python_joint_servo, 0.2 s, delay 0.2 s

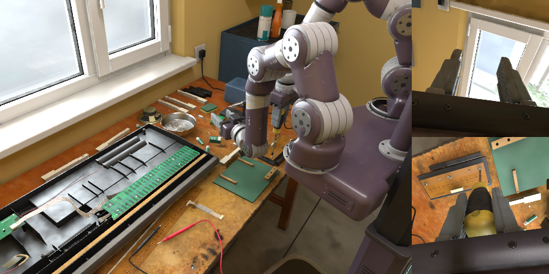R joints -29 14 35 109 0 21 21, 338 -38 942, 0 0 -100, -13 99 0, 33. L joints -12 31 80 76 0 -94 0, 491 96 933, 98 -21 -6, 21 98 0, 50. Torso joints 751. Base. Camera -272 793 1553, 63 -52 -57, -62 -79 4
right.servo_j([-0.497, 0.248, 0.618, 1.898, 0.000, 0.372, 0.368])
right.gripper.move(0.033)
left.servo_j([-0.212, 0.549, 1.402, 1.319, -0.002, -1.643, 0.003])
left.gripper.move(0.050)
torso.move(0.751)
base.move(0.000, 0.000, 0.000)

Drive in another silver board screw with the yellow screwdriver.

right.servo_j([-0.493, 0.248, 0.618, 1.896, 0.009, 0.380, -0.563])
right.gripper.move(0.000)
